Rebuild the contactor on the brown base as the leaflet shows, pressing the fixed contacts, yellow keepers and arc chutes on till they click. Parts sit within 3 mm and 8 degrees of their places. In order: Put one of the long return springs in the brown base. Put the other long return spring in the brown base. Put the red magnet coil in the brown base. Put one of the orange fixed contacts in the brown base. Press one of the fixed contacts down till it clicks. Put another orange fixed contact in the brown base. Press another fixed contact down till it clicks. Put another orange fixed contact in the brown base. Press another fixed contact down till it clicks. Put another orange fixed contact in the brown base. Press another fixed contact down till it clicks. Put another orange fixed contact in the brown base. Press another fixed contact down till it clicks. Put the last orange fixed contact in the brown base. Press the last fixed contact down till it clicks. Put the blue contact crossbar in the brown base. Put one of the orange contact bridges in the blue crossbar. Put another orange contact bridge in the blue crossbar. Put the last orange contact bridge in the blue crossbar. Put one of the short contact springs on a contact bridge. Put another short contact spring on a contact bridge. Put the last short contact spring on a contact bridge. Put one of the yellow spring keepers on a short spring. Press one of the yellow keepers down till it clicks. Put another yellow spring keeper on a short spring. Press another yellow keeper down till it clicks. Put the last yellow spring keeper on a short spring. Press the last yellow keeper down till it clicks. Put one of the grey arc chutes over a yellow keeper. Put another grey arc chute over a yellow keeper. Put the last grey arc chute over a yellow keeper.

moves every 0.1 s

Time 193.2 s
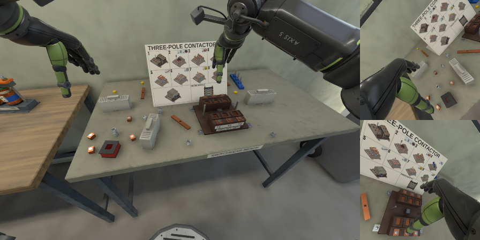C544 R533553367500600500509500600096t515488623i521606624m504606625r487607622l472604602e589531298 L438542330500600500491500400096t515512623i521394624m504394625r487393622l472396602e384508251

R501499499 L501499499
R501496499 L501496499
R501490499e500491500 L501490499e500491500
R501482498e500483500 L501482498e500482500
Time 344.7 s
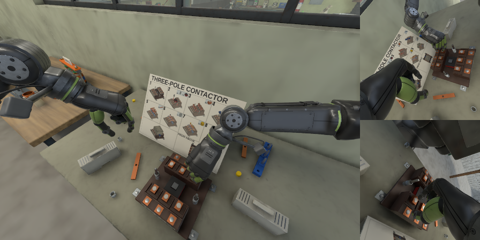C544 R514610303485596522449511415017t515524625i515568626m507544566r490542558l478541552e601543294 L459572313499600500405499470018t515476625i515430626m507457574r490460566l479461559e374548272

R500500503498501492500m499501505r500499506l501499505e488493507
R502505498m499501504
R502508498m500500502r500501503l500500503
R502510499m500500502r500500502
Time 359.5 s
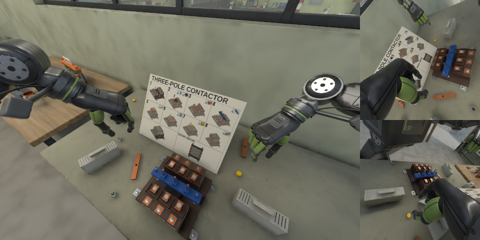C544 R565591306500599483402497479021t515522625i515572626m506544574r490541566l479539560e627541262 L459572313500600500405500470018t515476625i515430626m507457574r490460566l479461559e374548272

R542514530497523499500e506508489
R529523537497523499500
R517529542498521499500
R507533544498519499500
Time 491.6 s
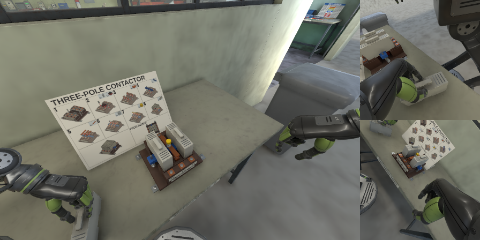C544 R576581302500600500414500551018t515524624i515570625m506544574r490540566l479539560e635551230 L431614271513590459404501472014t515473625i515433626m507456574r490460566l478461559e370539228

Li500507500
Lt500493500i500506500
Lt500500499i501505499
Lt500492497i501508497r500500499
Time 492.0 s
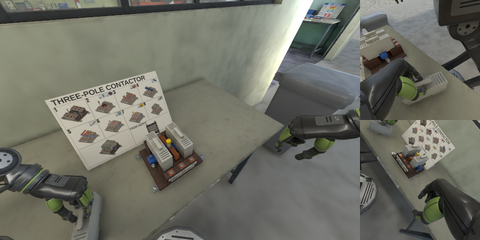C544 R576581302500600500414500551018t515524624i515570625m506544574r490540566l479539560e635551230 L431614271513590459404501472007t515469625i515439626m507456574r490460566l478461559e370539228

Lt501486495i502514495m500500497r500500497l501500498
Lt502479493i503517494
Lm500500497r500500497l501500497
Lm500500497r500500497
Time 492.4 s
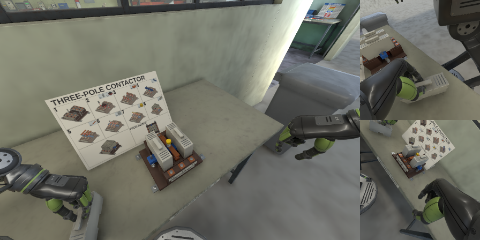C544 R576581302500600500414500551018t515524624i515570625m506544574r490540566l479539560e635551230 L431614271513590459404501472001t514465624i516442625m507456571r490460563l479461556e370539228

Lt502485495i502515494m500500497r500500497l500500498
Lm500500497r500500497l500500498
L500497501
L504488505m500500497r500499497l500499498
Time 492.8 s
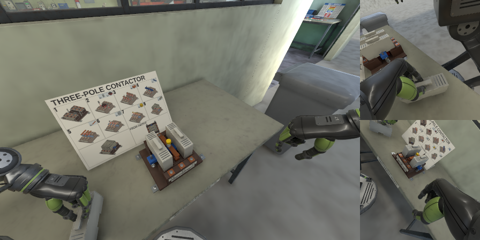C544 R576581302500600500414500551018t515524624i515570625m506544574r490540566l479539560e635551230 L431613271513590459404501472002t514466624i516442625m507456567r490460559l479461554e370539228

L509476509500499500500
L518466517500497500500m500500497l500499498
L525462525500495500500m500500497r499499498
L528460528499495500500
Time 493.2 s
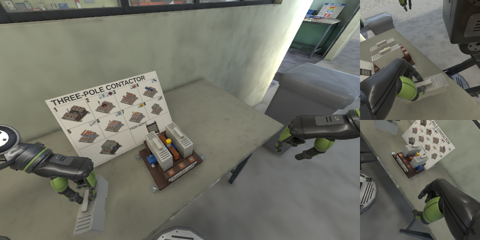C544 R576581302500600500414500551018t515524624i515570625m506544574r490540566l479539560e635551230 L440598280514590460406500467002t514466624i516442625m507456563r490459557l478459552e369542232

L528459529499495500500m500499499r500499499l500499499
L528460529500494500500
L528461528500494499500r500498499
L530463530500495499500
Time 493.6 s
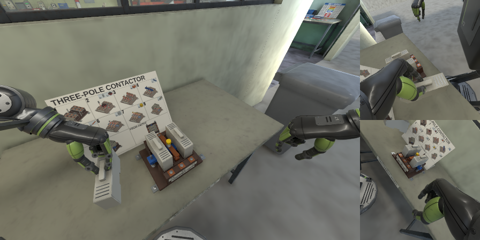C544 R576581302500600500414500551018t515524624i515570625m506544574r490540566l479539560e635551230 L452581293518590461408500460002t514466624i516442625m507455563r490457556l478458551e368552250

L532467532500495500500e514520564
L535474534500494500500e521513562
L537480536500494500500
L538487537500494500500
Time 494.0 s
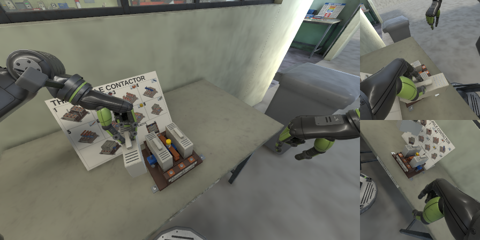C544 R576581302500600500414500551018t515524624i515570625m506544574r490540566l479539560e635551229 L468570309520590462412500453002t514466624i516442625m507455563r490457556l478458551e377559277

L539493538500495500500
L538498538500495499500
L537503536501495499500
L530515530501495500500
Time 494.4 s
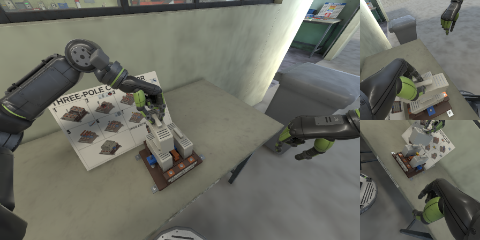C544 R576581302500600500414500551018t515524624i515570625m506544574r490540566l479539560e635551229 L485571325523590463415500447002t514466624i516442625m507455563r490457556l478458551e392561297

L521527521501496500500
L510528511e504511502
L501522502e498507497
L498512499
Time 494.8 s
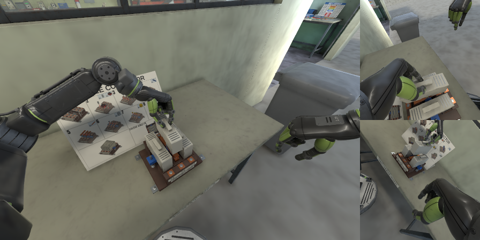C544 R576581302500600500414500551018t515524624i515570625m506544574r490540566l479539560e635551229 L490582329523590464417500445002t514466624i516442625m507455563r490457556l478458551e395565300

L498503499
hold
hold
hold
hold
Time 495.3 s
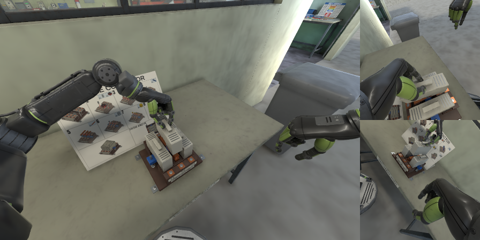C544 R576581302500600500414500551018t515524624i515570625m506544574r490540566l479539560e635551229 L489582330524590465417500444002t514466624i516442625m507455563r490457556l478458551e395565299

L498499498
hold
hold
hold
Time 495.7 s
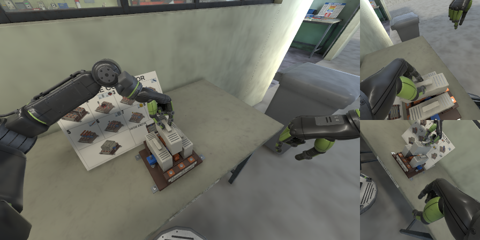C544 R576581302500600500414500551018t515524624i515570625m506544574r490540566l479539560e635551229 L489582329524590465417500444002t514466624i516442625m507455563r490457556l478458551e395565299

L500507499498496502500
L500517499497492503500
L499525499498494502500
L499526499
